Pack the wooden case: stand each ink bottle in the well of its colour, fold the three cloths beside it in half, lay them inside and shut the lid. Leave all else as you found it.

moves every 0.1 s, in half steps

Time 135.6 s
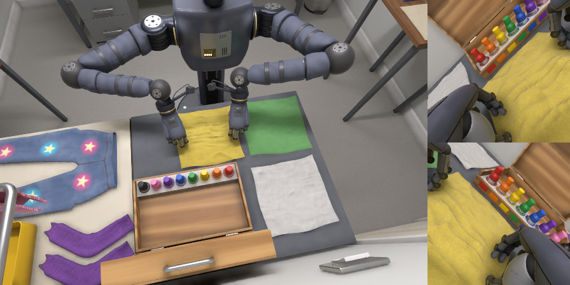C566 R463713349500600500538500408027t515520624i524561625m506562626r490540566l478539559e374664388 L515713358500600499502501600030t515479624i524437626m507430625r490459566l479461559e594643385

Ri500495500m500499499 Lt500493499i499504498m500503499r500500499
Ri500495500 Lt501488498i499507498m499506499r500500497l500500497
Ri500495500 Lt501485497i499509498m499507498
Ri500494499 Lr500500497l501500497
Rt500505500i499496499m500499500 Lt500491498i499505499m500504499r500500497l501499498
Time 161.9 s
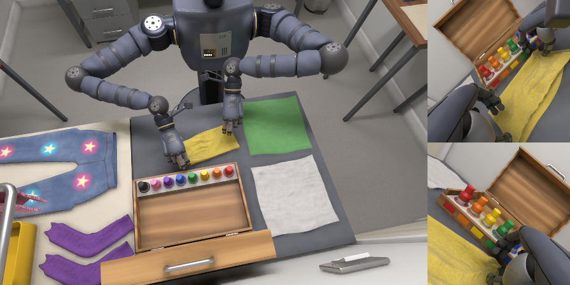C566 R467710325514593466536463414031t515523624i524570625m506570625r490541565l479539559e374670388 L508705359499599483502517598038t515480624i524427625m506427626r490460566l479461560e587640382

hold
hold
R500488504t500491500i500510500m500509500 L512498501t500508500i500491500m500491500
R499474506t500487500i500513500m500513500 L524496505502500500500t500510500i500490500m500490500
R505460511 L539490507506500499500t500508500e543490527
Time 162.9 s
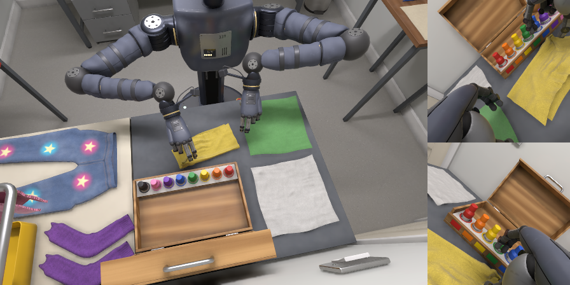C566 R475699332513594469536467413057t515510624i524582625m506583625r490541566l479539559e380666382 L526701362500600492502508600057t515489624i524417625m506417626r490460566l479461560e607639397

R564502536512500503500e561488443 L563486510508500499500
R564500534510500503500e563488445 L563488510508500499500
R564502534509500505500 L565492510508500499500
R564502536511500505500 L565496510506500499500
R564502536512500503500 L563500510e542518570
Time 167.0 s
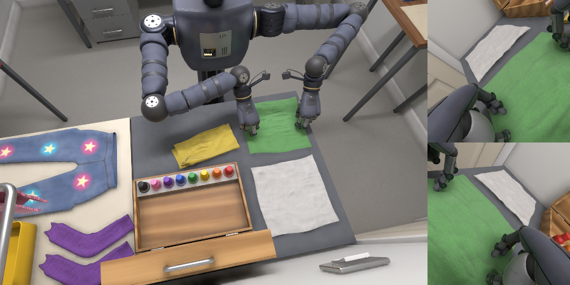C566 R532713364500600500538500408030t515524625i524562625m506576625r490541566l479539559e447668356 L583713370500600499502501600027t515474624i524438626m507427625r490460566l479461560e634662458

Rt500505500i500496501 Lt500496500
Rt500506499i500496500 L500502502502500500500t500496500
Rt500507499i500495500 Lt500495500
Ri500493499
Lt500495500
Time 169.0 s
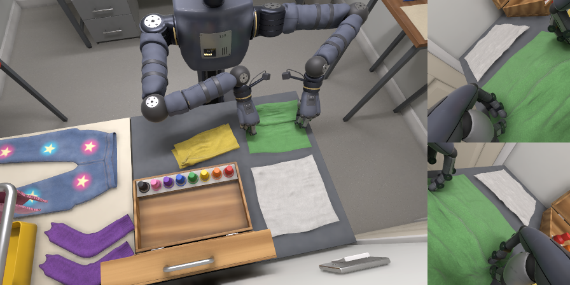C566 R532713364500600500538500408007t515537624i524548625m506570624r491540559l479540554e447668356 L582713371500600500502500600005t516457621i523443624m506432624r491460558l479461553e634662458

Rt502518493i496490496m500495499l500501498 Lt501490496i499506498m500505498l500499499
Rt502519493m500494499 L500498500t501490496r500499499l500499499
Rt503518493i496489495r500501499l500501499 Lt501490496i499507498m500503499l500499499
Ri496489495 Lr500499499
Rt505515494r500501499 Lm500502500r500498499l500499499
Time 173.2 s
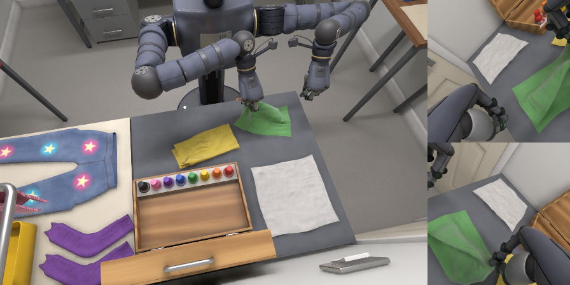C566 R530684373496600509538510408000t510548621i523547625m506564623r490543556l478542551e448639359 L581684382500600510502490599000t514456624i524449626m507446625r490459561l479460555e634658458

hold
hold
hold
L498502496
L495504489498502500500t501505501i501494501m500494501r500500501
L494508483496504500500t501521502i502478502m500481501r500500502l500500502
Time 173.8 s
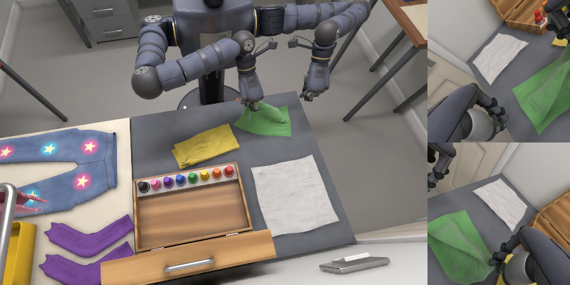C566 R530684373496600509538510408000t510548621i523547625m506564623r490543556l478542551e448639359 L580684381501600509503491600000t514457624i524448626m507445625r490459561l479460555e634658457

L493512477494504501500t501534501i502469501m500469500r500502503l500502503
L490514469494504501500i500475500m500476500r500502503
L488514464492504501500t500520498i498484498m500484499r500500502l500500502
L488516462492506501500i498491498r500500502l500500501
L489518460492506501500r500499501l500499501
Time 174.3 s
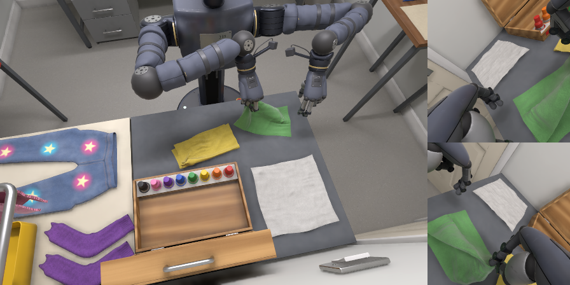C566 R530684373496600509538510408000t510548621i523547625m506564623r490543556l478542551e448639359 L578688372500600503507497600063t515492625i524415626m507413626r491460565l479461559e634657452

L487518460492506501500r500500501
L486518462492506501500
L488518462490504501500
L489518460490504501500
L487518460492506501500
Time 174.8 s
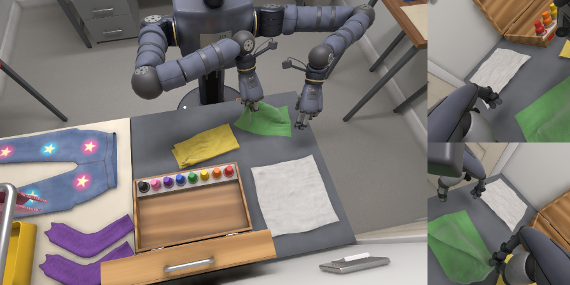C566 R530684373496600509538510408000t510548621i523547625m506564623r490543556l478542551e448639359 L574693361499600495512505599067t515494624i523412625m507412625r491460566l478461559e634656446

L487518460492506501500
L489518460492506501500
L488518462492506501500
L490520467492504501500
L492522469492504501500e496498481
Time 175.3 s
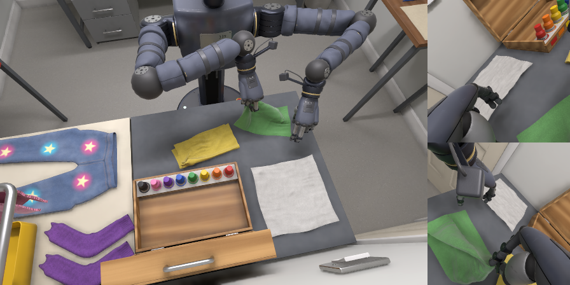C566 R530684373496600509538510408000t510548621i523547625m506564623r490543556l478542551e448639359 L571698350498599489517511598067t515494624i523412625m507412625r491460566l478461559e632656438

L493524477494504501500e497496488
L494526483496502502500e497502488
L495528487
L497528492498502500500
L498528498
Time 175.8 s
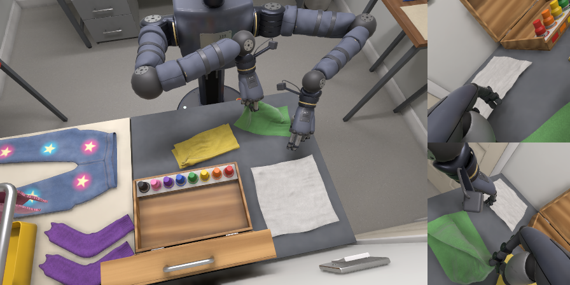C566 R530684373496600509538510408000t510548621i523547625m506564623r490543556l478542551e448639359 L570706346497599486520515597067t515494624i523412625m507412625r491460566l478461559e632656435

L500526500498500500500
L500522502
L500516500
L500512500
L500508500
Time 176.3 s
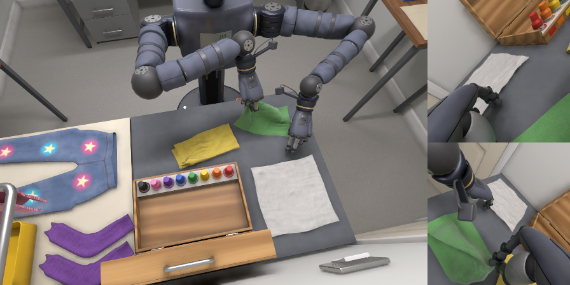C566 R530684373496600509538510408000t510548621i523547625m506564623r490543556l478542551e448639359 L570711345497599485520516597067t515494624i523412625m507412625r491460566l478461559e632658434

hold
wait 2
R500500498 L500502498
L502502496
R500500496 L505502495
R500502496498500500500 L505502493t500499501
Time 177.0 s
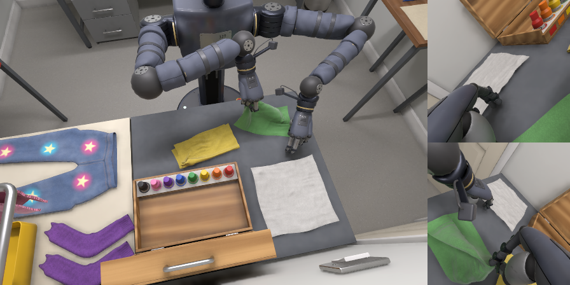C566 R530684372496600509538510408000t510548621i523547625m506564623r490543556l478542551e448639359 L570711345497599485520515597068t516496624i523412625m507412625r491460566l478461559e632658434

R501502494 L507502489
R501502494 L510502485
R503502492498500498500 L512504485t498496500
R503504492 L512504483t498495500
R501504492498500500500 L512504483t497494500
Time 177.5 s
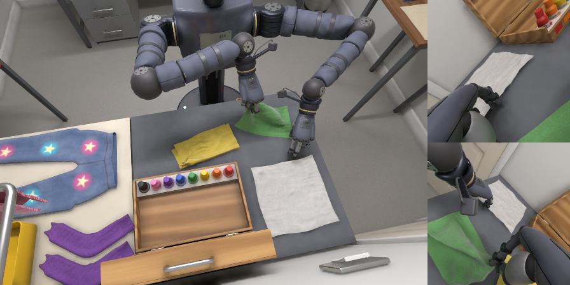C566 R530684371497600507538508408000t510548621i523547625m506564623r490543556l478542551e447640359 L572711342497599485519515597070t518498625i523412625m507412625r491460566l479461559e631658433

R501502492 L510502483t496494500
R501502492498500500500 L510502483t496493500
R501502492 L510502483
R501502494498500498500 L510502485t497496500
R503502494 L510502485
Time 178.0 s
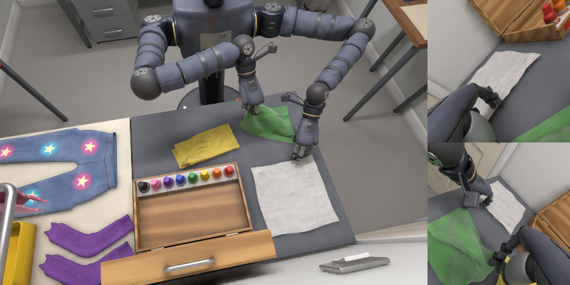C566 R531685369497600506539506408000t510548621i523547625m506564623r490543556l478542551e447640358 L574711338497599485519515597065t515493625i523412625m507412625r491460566l478461559e631658431

R503504494498500500500 L510502483
R503504492498500500500 L510502483
R503502492 L510502485t499499499
R501502492498500500500 L510502485
R501502494 L510502485
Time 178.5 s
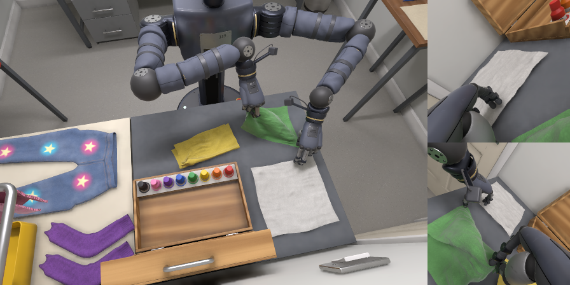C566 R531686367498600504539504408000t510548621i523547625m506564623r490543556l478542551e447640358 L577712334497599485520515597065t514493624i523412625m507412625r491460566l478461559e630658429

R501504494498500498500 L510502485t500499500
R501504492498500498500 L510500485t500500501
R501502492498500500500 L510500485e498492496
R503502492498500500500 L508502485
R503502494 L510502485
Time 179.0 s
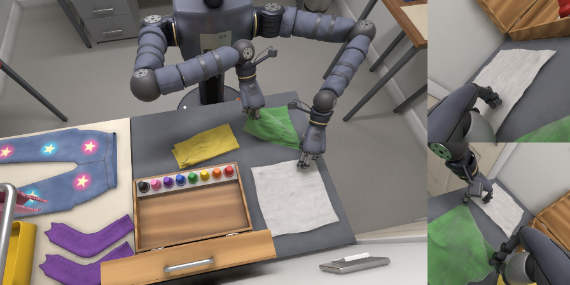C566 R532687365499600502539502408000t510548621i523547625m506564623r490543556l478542551e446641358 L579711330497599485520515597068t516495625i523412625m507412625r491460566l478461559e630657427

R501502494498500500500 L510502485
R501502494 L510502485
R501502494498500498500 L508502487
L507502489
R500502496 L505502491t498497500
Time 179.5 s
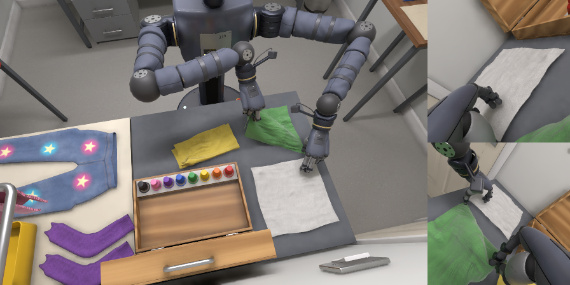C566 R532687364500600501539501408000t510548621i523548625m506564623r490543556l478542551e446642358 L581711326497599485519515597068t516495625i523412625m507412625r491460566l478461559e629657425

R502502496 L505504493
hold
R500500498498500500500 L502502496t497496499
hold
Lt497496500
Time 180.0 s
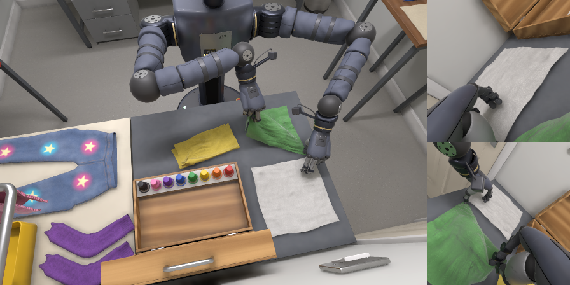C566 R532687363500600500539500408000t510548621i523548625m506564623r490543556l478542551e446642358 L582712325497599485519515597066t515494624i523412625m507412625r491460566l478461559e629657425

hold
hold
Lt499498500
hold
hold
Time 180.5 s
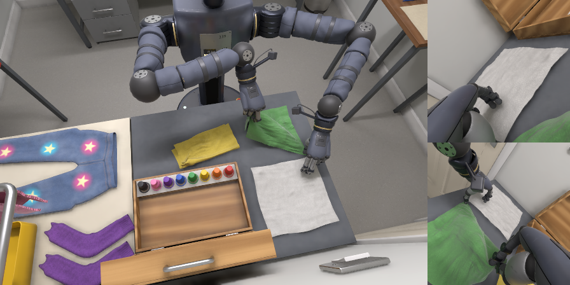C566 R532687363500600500539500408000t510548621i523548625m506564623r490543556l478542551e446642358 L582711325497599485519515597066t514493624i523412625m507412625r491460566l478461559e629657425

hold
Lt499499500
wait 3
Lt500499500
hold
L500496500t500500501
R500502500 L500488500
R498504500 L500478502
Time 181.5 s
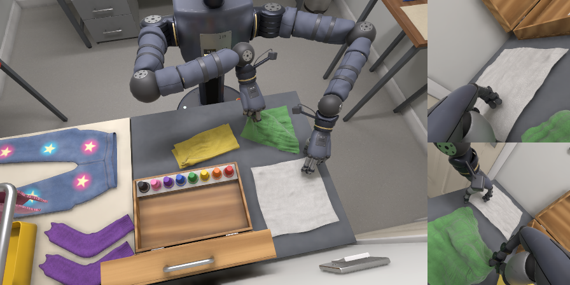C566 R532687363500600500539500408000t510548621i523547625m506564623r490543556l478542551e446642358 L582711325497599485520515597066t515493625i523412625m507412625r491460566l478461559e629656425

R496504498500498500500 L497472506t500501499
R494504497 L494472513502498500500
R494506497500498500500 L491474523504496500500
R496506498500496500500 L488482535504496500500
R496506498 L487492543506496499500
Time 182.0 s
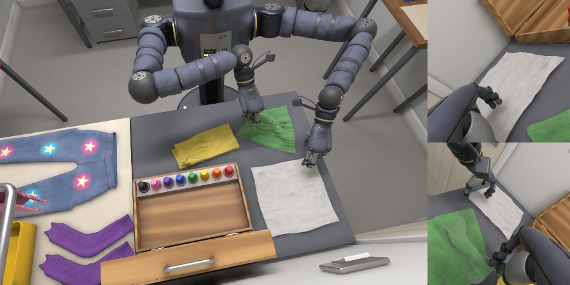C566 R531689362500600500541500409000t510548621i523547625m506564623r490543556l478542551e444643358 L580704330497599487517514598067t514494624i523412625m507412625r491460566l478461559e630655428

R494506497500498500500 L484496546506494499500
R494508497500498500500 L484496546506494499500
R496508498500498500500 L484496548506496499500e505492523
R496506498500496500500 L484498548508496501500
R494506497 L484498546508494501500
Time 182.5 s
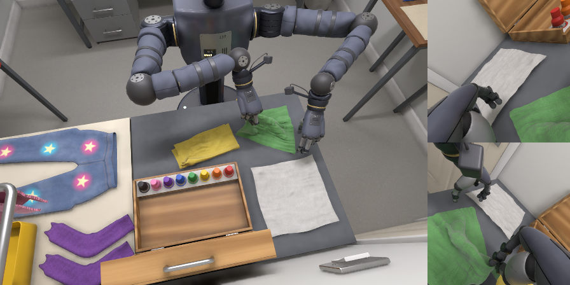C566 R530691362500600500543500410000t510548621i523547625m506564623r490543556l478542551e442645357 L577703343499600492513508599067t514494624i523412625m507412625r491460566l478461559e631654434

R495506495500498500500 L484498546506494499500
R495506495500498500500 L484496546506494499500
R496506498500498500500 L484496546506494499500
R496506500500496500500 L487502541506496499500
R496506498 L490510535506498499500
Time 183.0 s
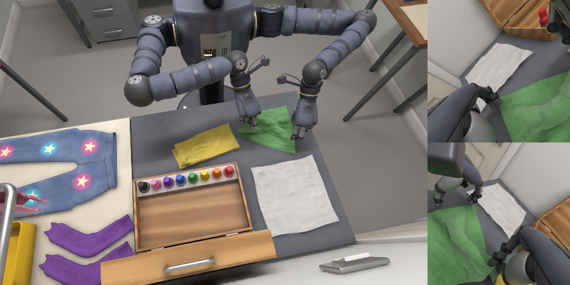C566 R529693361500600500545500411000t510548621i523547625m506564623r490543556l478542551e440646357 L573703356500600498507502600067t514494624i523412625m507412625r491460566l479461559e632655439

R495506495500498500500 L491518525504498500500
R494506497500498500500 L494524515502498500500
R496506498500498500500 L497530508502498500500
R496506498500498500500 L498532504
R496504498500498500500 L500528502
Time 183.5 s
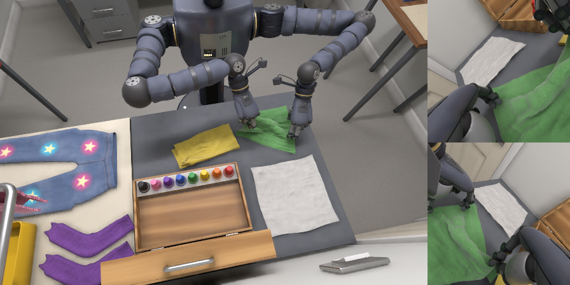C566 R528694360500600500547500412000t510548621i523547625m506564623r490543556l478542551e438647357 L571709360500600500506500600067t514494624i523412625m507412625r491460566l478461559e633657439

R498504500 L500522500
R498502500 L500514500
L500510500
hold
R500500500
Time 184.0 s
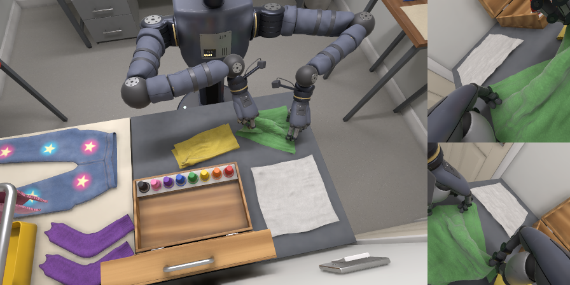C566 R527695360500600500547500412000t510548621i523547625m506564623r490543556l478542551e438648356 L571713360500600500506500600067t514495624i523412625m507412625r491460566l479461559e633658439

Lm499500500
hold
Lt501494500i500505500m499504500
L500502500i500506500m500505500
Lt500494500i500506500
Lt500495500i500505500m500505500
Lt500495500i500505500m500505500
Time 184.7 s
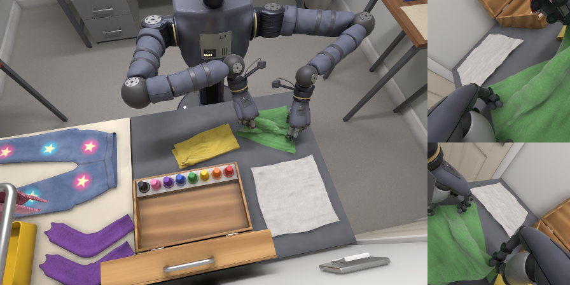C566 R527695360500600500547500412000t510548621i523547625m506564623r490543556l478542551e438648356 L571713360500600500506500600056t515489624i523420625m506415625r491460566l478461559e633658439

Lt500495500i500505500
Lt500495500i500505500m500505500
Li500504500
Lt500495500i500504500m500505500
Li500504500m500505500
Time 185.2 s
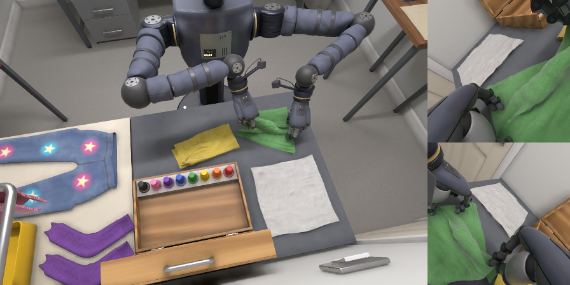C566 R527695360500600500547500412000t510548621i523547625m506564623r490543556l478542551e438648356 L571713360500600500506500600047t515485624i523427625m506419625r491460566l478461559e633658439

Lt500496500i500504500
Lt500496500i500504500m500505500
Lt500495500i500504500m500505500
Li500504500m500505500
Lt500495500i500504500m500505500
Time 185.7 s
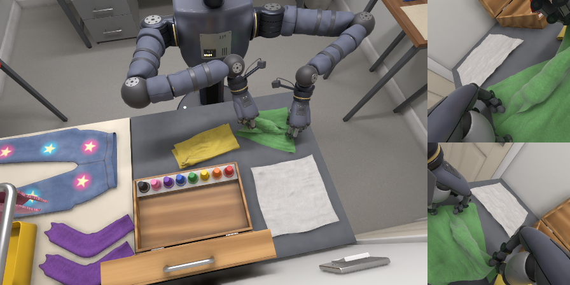C566 R527695360500600500547500412000t510548621i523547625m506564623r490543556l478542551e438648356 L571713360500600500506500600039t515482624i523433625m507423625r491460566l478461559e633658439

Lt500495500i500504500m500505500
Lt500495500i500504500m500505500
Lt500494500i500504500m500505500
Lt500494500i500505500m500506500
Lt500493500i500505500
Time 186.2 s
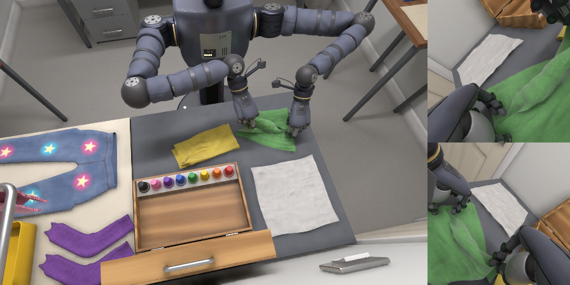C566 R527695360500600500547500412000t510548621i523547625m506564623r490543556l478542551e438648356 L571713360500600500506500600031t514479625i523439625m507428626r491460566l478461559e633658439

Lt501493500i500505500m500506500
Lt501497499i500505500m500506499
Li500505500m500506500
Li500505500m500506500
Li500505500m500505500
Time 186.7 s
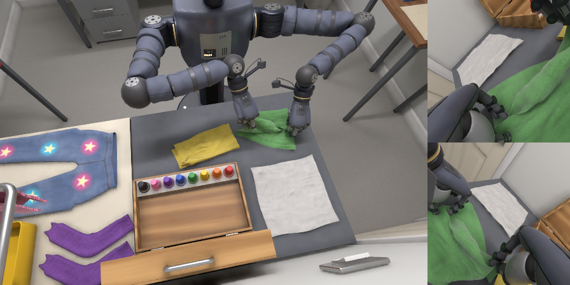C566 R527695360500600500547500412000t510548621i523547625m506564623r490543556l478542551e438648356 L571713360500600500506500600022t515478624i524446626m507435626r491460566l478461559e633658439

Li500505500m500506500
Li500506499m500506499
Lt500498500i500502499m500502499
Lt500490499i499504499m499505498r499499499l500500499
Lt501482496i498507497m499508497r500500497l501500497
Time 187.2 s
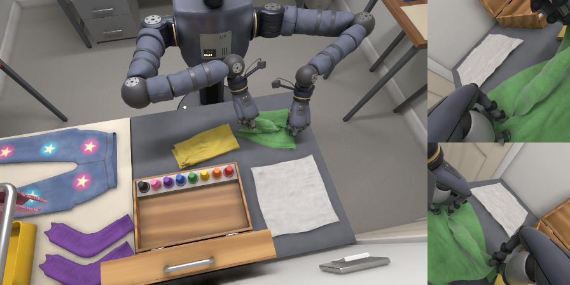C566 R527695360500600500547500412000t510548621i523547625m506564623r490543556l478542551e438648356 L571713360500600500506500600011t515474624i523454624m506441624r490460565l478461559e633658439

Lt502476494i497508497m499510496r500500497
Lt502480494i497508496m500508497r500500497
Li497509496m500506498r500500497l500500498
Lt503482494r500500497l500500498
Lt503481494m499505498r500500497l500499498
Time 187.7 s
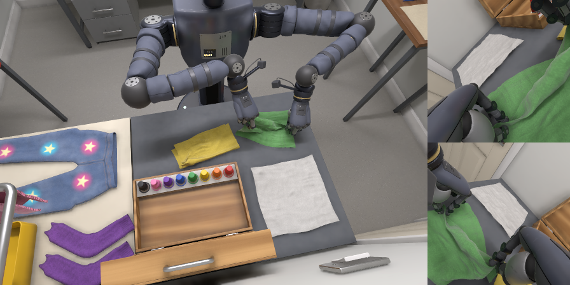C566 R527695360500600500547500412000t510548621i523547625m506564623r490543556l478542551e438648356 L571713360500600500506500600001t515467623i523455624m506448623r490460560l479461555e633658439

Lt502481494m499506498r500500497l501499498
L500502500t502480494r500499497l500499498
Ll500499498
L500502500t502480493m500507497l500499498
Lr499499499
L500502500t502480493l500499499
Lr499498499
hold
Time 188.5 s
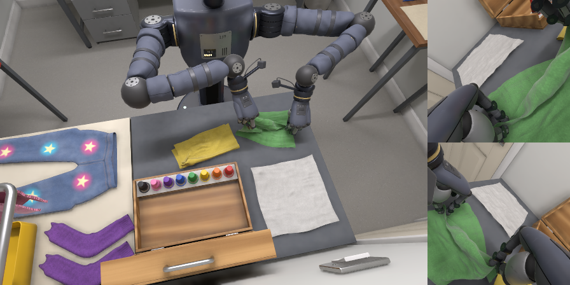C566 R527695360500600500547500412000t510548621i523547625m506564623r490543556l478542551e438648356 L571713360500600500506500600000t515467624i523454624m506449624r490458556l478458551e633658439

hold
R500498500 L500498500
R500496500 L502494502
R502492500e502488502 L504486502
R502488500500502500500 L504476502
R502484502 L505470505
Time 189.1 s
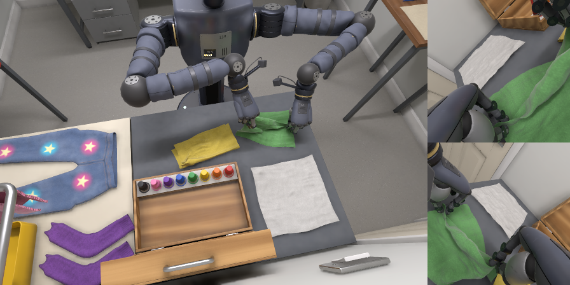C566 R527693360500600500547500412000t510548621i523547625m506564623r490543556l478542551e438646357 L572710360500600500506500600000t515467624i523454624m506449624r490457556l478458551e633657440

R502484504502502500500 L507468505
R501484506504502502500 L507466505
R501482506504502502500 L507466507502500500500
R501482506504502502500 L505466509
R501484506504502500500 L505466511504500498500
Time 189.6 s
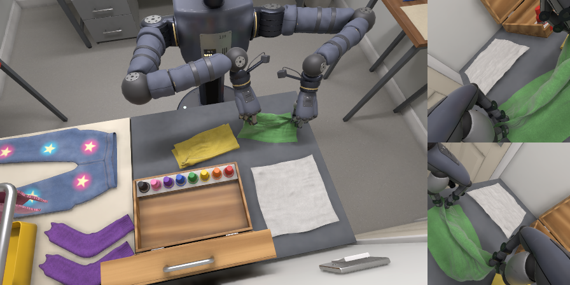C566 R528689361498600503545503411000t510548621i523547625m506564623r490543556l478542551e440643357 L574701362500600501506499600000t515467624i523454624m506449624r490457556l478458551e633656443

R501484508504502500500 L505466513
R501484508504502502500 L506468515504500500500e499490510
R501486510504502502500 L506468515504498500500e501490510
R501490512504502502500 L506468515504498500500e499488508
R500492514 L504470517504500498500e501494508
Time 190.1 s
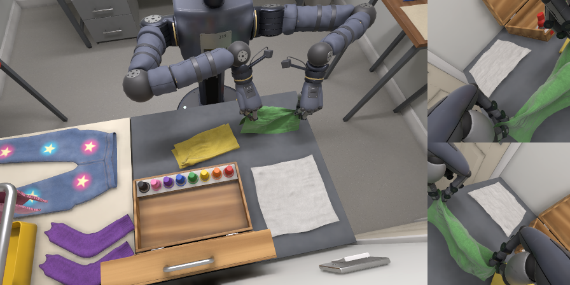C566 R528685364497600506544507410000t510548621i523547625m506564623r490543556l478542551e441641358 L576692366500600504505496600000t515467624i523454624m506449624r490457556l478458551e633654446

R500492514502502500500 L504472519504500498500
R498494516504504500500 L503474523506500501500
R498496516504502502500 L501476522506500501500
R498496518504502502500 L501482524
R498496518 L501486528504498498500
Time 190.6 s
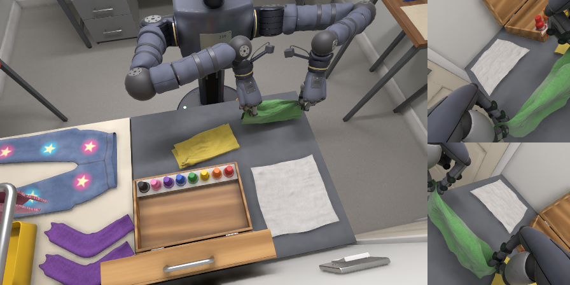C566 R528683368496599509541510410000t510548621i523547625m506564623r490543556l478542551e443640358 L576685372500600508505492600000t515467624i523454624m506449624r490457556l478458551e634653448

R500498518502502502500 L500490530506498499500
R500498518504500502500 L498492530506500501500
R498498516 L499494528504500500500
R498498514502502500500 L499494526504500500500
R499498512502502500500 L499496522504500498500
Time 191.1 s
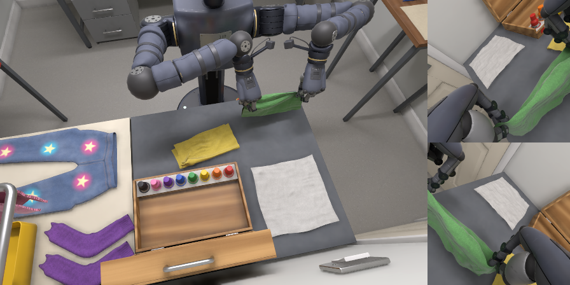C566 R528683373495599512540513409000t510548621i523547625m506564623r490543556l478542551e445639359 L576683380500599512504488599000t515467624i523454624m506449624r490457556l478458551e634655452

R499498508 L498498518
R499500506 L498498514502500500500
R500500504 L499498508
L500498504502500500500
hold
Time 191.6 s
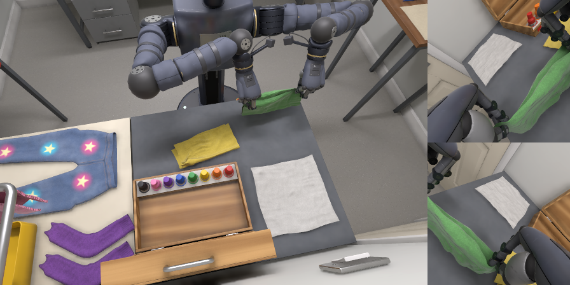C566 R527683374495599512540513409000t510548621i523547625m506564623r490543556l478542551e446639359 L576683384501599514504486599000t515467624i523454624m506449624r490457556l478458551e634655453

hold
hold
hold
hold
hold
R500504500 L500504500
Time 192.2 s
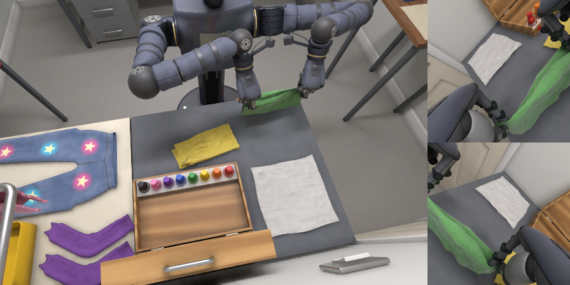C566 R528683374495599512540513409000t510548621i523547625m506564623r490543556l478542551e446639359 L576683384501599514504486599000t515467624i523454624m506449624r490457556l478458551e634655453

R500508500 L500508498
R500514498 L500514498
R500518496 L500518496
R501518492 L501518492
R501516488 L501516488498500500500
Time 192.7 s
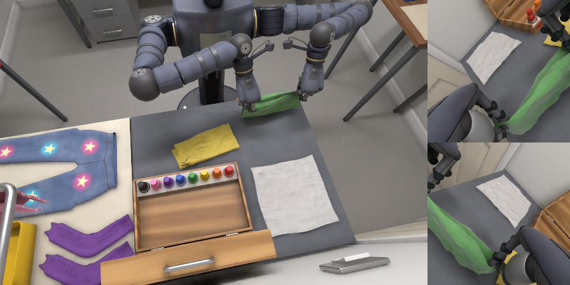C566 R528686373495599512540513409000t510548621i523547625m506564623r490543556l478542551e446641358 L576686382501599514504486599000t515467624i523454624m506449624r490457556l478458551e634656454

R502512482498502500500 L502512484496500500500
R502508480496502498500 L504508480496500500500
R503504478496500498500 L505506478496500502500
R503504478494500497500 L505506478494500501500
R503506478 L505506478
